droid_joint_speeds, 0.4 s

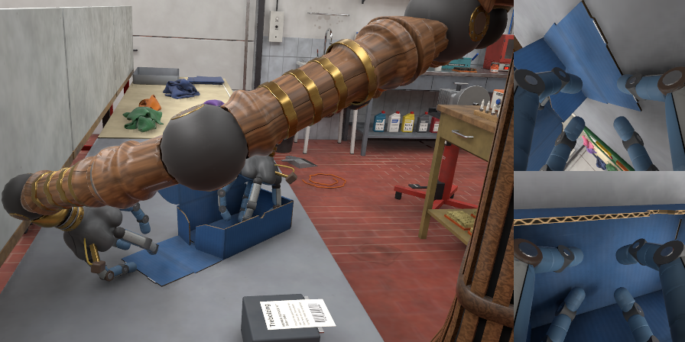R joints 33 59 -105 113 54 -69 51, 522 95 31, 7 35 -93, 83 50 25, 63, tips 0 -41 178, 41 0 179, 0 42 179, -41 0 179. L joints 66 70 -106 67 128 -80 -96, 620 389 47, -16 -76 -63, -12 65 -75, 65, tips 0 43 179, 42 0 179, 0 -42 179, -42 0 179. Torso joints 380. Base. Camera -50 1076 558, 46 -83 -33, -86 -50 6

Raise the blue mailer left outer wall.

[0.00, 0.00, 0.00, 0.00, 0.00, 0.00, 0.00, 0.62, 0.000, 0.000, 0.000, 0.000, 0.000, 0.000, 0.000, 0.000, 0.000, -0.003, 0.000, -0.002, 0.03, 0.01, 0.04, 0.06, 0.03, -0.04, 0.05, 0.72, 0.000, 0.000, 0.000, 0.000, 0.000, 0.000, 0.000, 0.000, 0.000, 0.000, 0.000, 0.000, 0.000, 0.000, 0.000, 0.000]
